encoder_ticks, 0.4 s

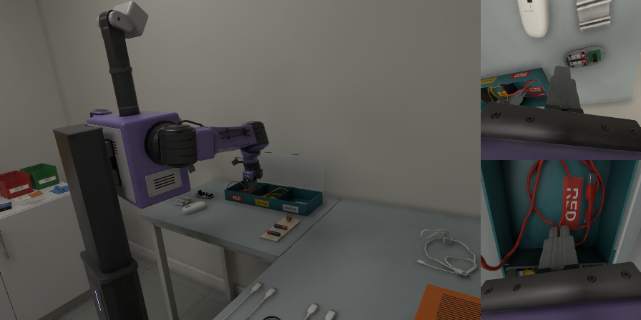R joints 84 -2 68 56 79 68 -76, 568 74 32, 10 17 -98, 90 41 16, 2. L joints 145 83 28 140 61 81 -164, 376 257 163, 17 -13 -98, 28 96 -8, 0. Torso joints 762. Base. Camera -336 -1012 573, 60 76 -26, 76 -64 -12
3000,2026,2824,2682,2949,2817,1179,2,3692,2988,2364,3637,2740,2969,179,0,762,0,0,2048

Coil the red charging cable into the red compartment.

3014,2031,2808,2719,2967,2847,951,0,3693,2989,2363,3638,2739,2969,178,0,762,0,0,2048
